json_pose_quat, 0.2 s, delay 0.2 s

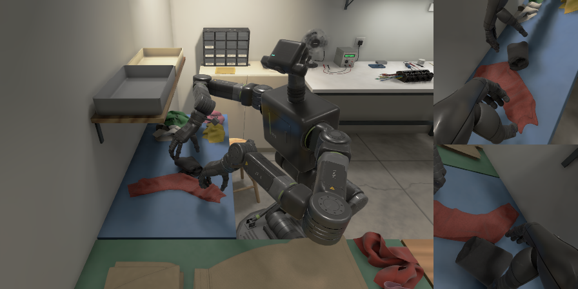R 461 -154 876, 2 0 -100, 97 23 2, 96, tips 15 -8 124, 21 102 125, 4 102 125, -13 103 122, -28 102 104. L 418 64 865, 1 -2 -100, -59 81 -2, 42, tips 15 -18 124, 21 -75 125, 4 -75 125, -12 -76 122, -28 -78 109. Base. Camera 702 760 1538, -32 -77 -55, -92 39 0
{"right": {"position": [0.461, -0.154, 0.876], "rotation": [0.008, 0.619, 0.786, 0.008], "gripper": 0.096, "thumb": [0.015, -0.008, 0.124], "index": [0.021, 0.102, 0.125], "middle": [0.004, 0.102, 0.125], "ring": [-0.013, 0.103, 0.122], "little": [-0.028, 0.102, 0.104]}, "left": {"position": [0.418, 0.064, 0.865], "rotation": [0.004, -0.311, 0.950, -0.010], "gripper": 0.042, "thumb": [0.015, -0.018, 0.124], "index": [0.021, -0.075, 0.125], "middle": [0.004, -0.075, 0.125], "ring": [-0.012, -0.076, 0.122], "little": [-0.028, -0.078, 0.109]}, "base": [0.000, 0.000, 0.000]}

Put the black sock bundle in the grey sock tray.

{"right": {"position": [0.461, -0.152, 0.859], "gripper": 0.094, "thumb": [0.015, -0.007, 0.124], "index": [0.021, 0.101, 0.125], "middle": [0.004, 0.101, 0.125], "ring": [-0.013, 0.102, 0.122], "little": [-0.028, 0.101, 0.105]}, "left": {"position": [0.418, 0.064, 0.866], "middle": [0.004, -0.076, 0.125], "ring": [-0.012, -0.077, 0.122]}}
